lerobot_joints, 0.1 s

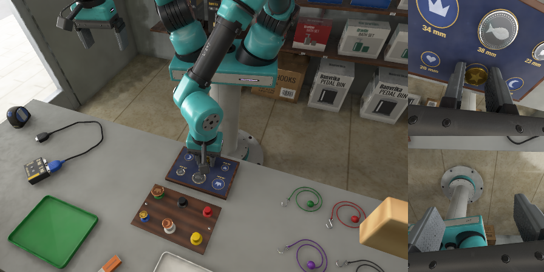R joints -13 11 114 -22 62 25, 494 -270 316, 0 0 -100, 0 -100 0, 94. L joints -21 54 98 -30 40 46, 637 25 31, -1 0 -100, -1 -100 0, 29. Camera 1085 135 641, -65 -16 -74, -19 98 -5
{"right_j1.pos": -13.3, "right_j2.pos": 10.8, "right_j3.pos": 113.6, "right_j4.pos": -22.2, "right_j5.pos": 62.2, "right_j6.pos": 24.8, "right_grip.pos": 100, "left_j1.pos": -21.4, "left_j2.pos": 54.2, "left_j3.pos": 98.4, "left_j4.pos": -29.9, "left_j5.pos": 39.5, "left_j6.pos": 46.3, "left_grip.pos": 31}

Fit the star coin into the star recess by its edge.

{"right_j1.pos": -13.3, "right_j2.pos": 10.8, "right_j3.pos": 113.6, "right_j4.pos": -22.2, "right_j5.pos": 62.2, "right_j6.pos": 24.8, "right_grip.pos": 100, "left_j1.pos": -21.2, "left_j2.pos": 54.7, "left_j3.pos": 98.6, "left_j4.pos": -30.4, "left_j5.pos": 38.9, "left_j6.pos": 46.7, "left_grip.pos": 27}
